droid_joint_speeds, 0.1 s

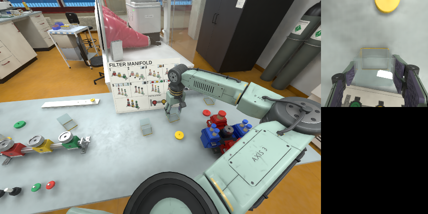R joints 54 104 -90 113 103 -85 26, 678 29 51, 0 0 -100, -54 84 0, 65. Torso joints 616. Base. Head 11 46. Camera 235 16 547, 68 14 -72, 20 -98 0

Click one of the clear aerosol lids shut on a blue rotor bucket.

[0.00, 0.00, 0.00, 0.00, 0.00, 0.00, 0.00, 0.54, 0.000, 0.000, 0.000, 0.00, 0.00, 0.00]
